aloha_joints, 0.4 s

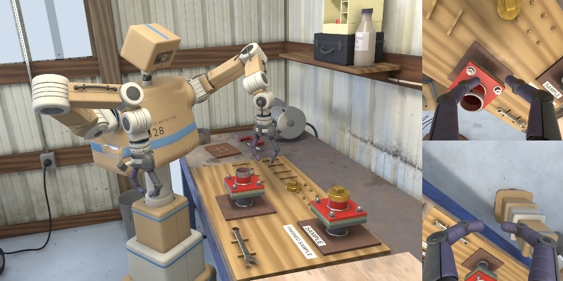R joints 136 47 -121 131 -74 26 -11, 301 -304 242, 0 1 -100, -100 0 0, 24, tips 0 -21 130, 0 20 130. L joints 124 22 -127 103 -60 26 -10, 401 219 200, 0 -1 -100, 100 5 0, 42, tips 0 30 146, 0 -29 147. Torso joints 580. Base. Camera 1110 -952 740, -61 73 -32, 78 62 -7
[2.171, 0.391, -2.219, 1.791, -1.049, 0.446, -0.181, 0.34, 0.000, 0.030, 0.146, 0.000, -0.029, 0.147, 2.381, 0.822, -2.107, 2.285, -1.286, 0.446, -0.183, 0.19, 0.000, -0.021, 0.130, 0.000, 0.020, 0.130, 0.580, 0.000, 0.000, 0.000]

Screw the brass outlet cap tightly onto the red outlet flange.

[1.978, 0.588, -2.211, 1.616, -1.138, 0.308, -0.468, 0.34, 0.000, 0.030, 0.146, 0.000, -0.029, 0.147, 2.381, 0.822, -2.107, 2.287, -1.286, 0.446, -0.182, 0.19, 0.000, -0.021, 0.130, 0.000, 0.020, 0.130, 0.580, 0.000, 0.000, 0.000]
